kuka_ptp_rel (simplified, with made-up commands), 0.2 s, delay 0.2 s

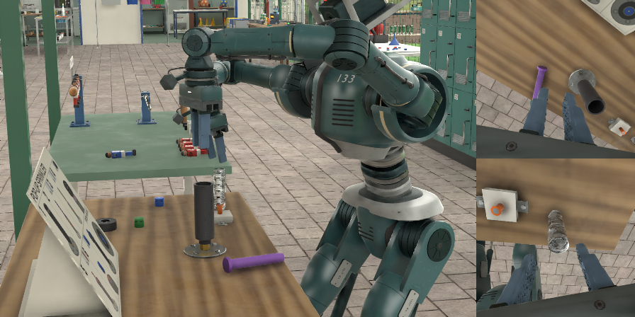R joints 119 82 -118 133 -77 96 -129, 273 -316 153, -20 0 -98, 0 -100 0, 52. L joints 121 18 -113 71 -59 88 -133, 533 102 289, 2 0 -100, 0 -100 0, 20. Torso joints 368. Base. Camera 1274 1575 608, -48 -85 -21, -87 49 -1

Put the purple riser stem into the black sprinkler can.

R: PTP_REL {A1 0.01, A2 0.05, A3 0.01, A4 -0.05, A5 0.01, A6 0.04, A7 -0.09}
L: PTP_REL {A1 0.86, A2 4.33, A3 -2.29, A4 12.46, A5 -5.20, A6 -6.90, A7 6.88}
L: GRIP(35.4)
